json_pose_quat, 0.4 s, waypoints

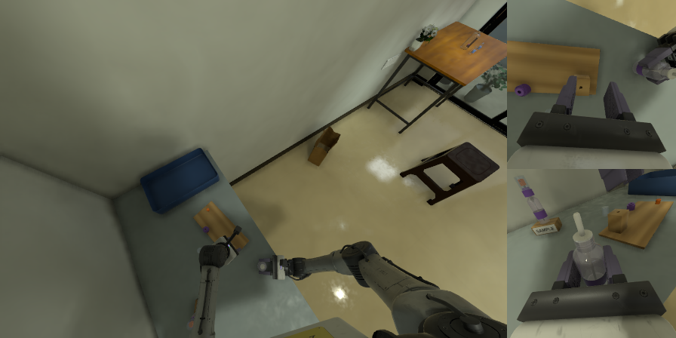R 174 -41 53, 26 96 -9, 97 -26 0, 38. L 282 65 129, 15 -34 -93, -89 -46 2, 46. Base. Camera 220 -14 986, 43 -10 -90, -23 -97 0
{"right": {"position": [0.174, -0.041, 0.053], "rotation": [0.411, -0.585, -0.448, -0.536], "gripper": 0.038}, "left": {"position": [0.282, 0.065, 0.129], "rotation": [0.106, 0.839, -0.511, 0.155], "gripper": 0.046}, "base": [0.000, 0.000, 0.000]}

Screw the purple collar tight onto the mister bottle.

{"right": {"gripper": 0.001}, "left": {"position": [0.388, 0.182, 0.078], "rotation": [0.012, 0.865, -0.502, 0.016]}}
